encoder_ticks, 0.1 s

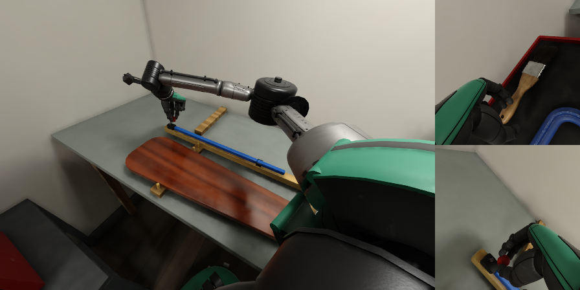R joints 96 39 -88 77 52 -91 90, 644 -270 97, -1 0 -100, 62 -78 0, 12, tips 15 31 124, 24 56 126, 6 58 126, -10 43 56, -22 41 51. L joints 92 76 -72 66 91 -64 -12, 561 575 160, 0 -1 -100, -100 -1 0, 37, tips 15 -21 125, 24 -72 126, 7 -73 125, -10 -40 66, -22 -39 59. Torso joints 240. Base. Head -39 36. Camera 124 -55 438, 54 -51 -67, -63 -77 8
3135,2486,1048,2927,2635,1015,3067,12,15,31,124,24,56,126,6,58,126,-10,43,56,-22,41,51,3097,2915,1224,2796,3084,1315,1916,37,15,-21,125,24,-72,126,7,-73,125,-10,-40,66,-22,-39,59,240,0,0,2048,1599,2461

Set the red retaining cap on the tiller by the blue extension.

3130,2485,1047,2925,2632,1019,3070,0,17,43,121,22,50,124,6,54,124,-11,42,56,-21,41,52,3097,2914,1224,2796,3084,1315,1916,37,16,-20,125,24,-73,126,7,-73,125,-10,-40,66,-21,-39,59,240,0,0,2048,1600,2461
